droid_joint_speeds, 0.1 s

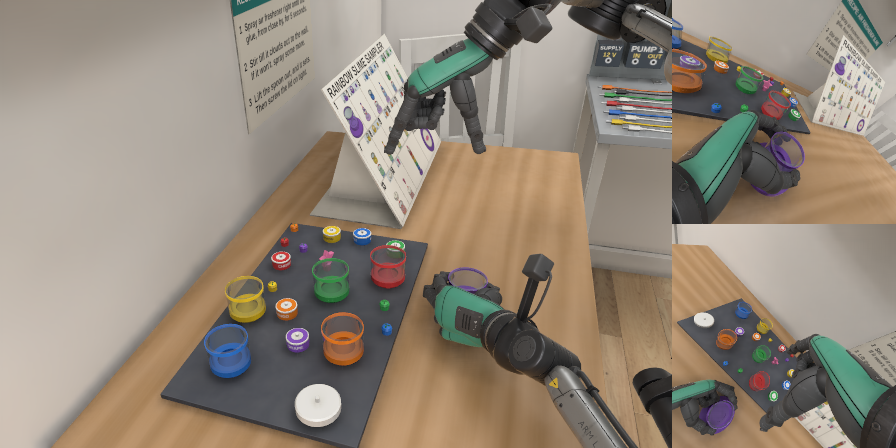R joints 131 70 -97 128 80 -81 59, 468 -209 265, 0 0 -100, 100 0 0, 72, tips 15 -12 123, 15 105 124, 6 43 75, -10 40 66, -22 39 60. L joints 56 26 -84 105 8 -18 120, 407 -196 39, -23 -90 -36, -97 25 2, 45, tips 15 -16 124, 24 -75 126, 6 -77 125, -10 -41 56, -22 -41 51. Torso joints 194. Base. Camera 536 456 558, 9 -84 -53, -100 -7 -4

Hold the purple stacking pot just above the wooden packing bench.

[0.00, 0.01, 0.00, 0.00, 0.00, 0.00, 0.00, 0.26, 0.000, 0.000, 0.000, 0.000, 0.000, 0.000, 0.000, 0.000, 0.000, 0.000, 0.000, 0.000, 0.000, 0.000, 0.000, -0.11, 0.14, 0.20, 0.26, -0.05, -0.28, 0.04, 0.73, 0.000, 0.000, 0.000, 0.000, 0.000, 0.000, 0.000, 0.000, 0.000, 0.000, 0.000, 0.000, 0.000, 0.000, 0.000, 0.000, 0.000, 0.000, 0.00]
